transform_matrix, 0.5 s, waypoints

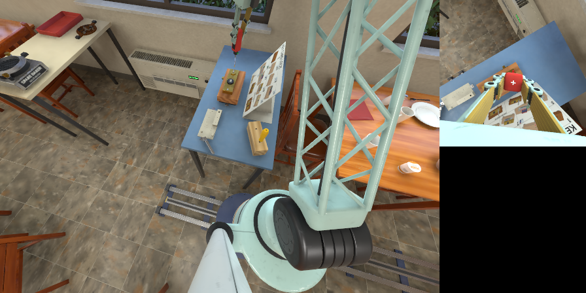R 955 169 314, 14 14 -98, 64 -76 -1, 41. Base. Camera 42 214 792, 43 3 -90, 6 -100 0
matrix: 0.752 0.645 0.139 0.955 0.630 -0.764 0.136 0.169 0.194 -0.014 -0.981 0.314; gripper: 0.041
base: 0.000 0.000 0.000

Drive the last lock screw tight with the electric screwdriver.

matrix: 0.749 0.643 0.162 0.965 0.628 -0.766 0.136 0.168 0.212 0.000 -0.977 0.301; gripper: 0.031
